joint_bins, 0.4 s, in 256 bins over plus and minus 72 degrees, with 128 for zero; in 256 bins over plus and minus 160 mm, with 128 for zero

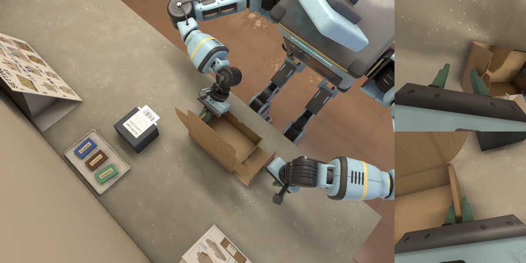R joints 110 41 -92 124 38 -82 86, 538 -147 29, 63 1 -78, 2 -100 0, 9. L joints 126 45 -96 100 -79 73 -125, 534 174 66, 0 -28 -96, 2 -96 28, 49. Torso joints 322. Base. Camera 891 162 1039, -28 -27 -92, -70 71 1

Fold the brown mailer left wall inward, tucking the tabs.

128 128 128 128 128 128 128 10 126 121 134 128 132 120 134 115 127 128 128 128
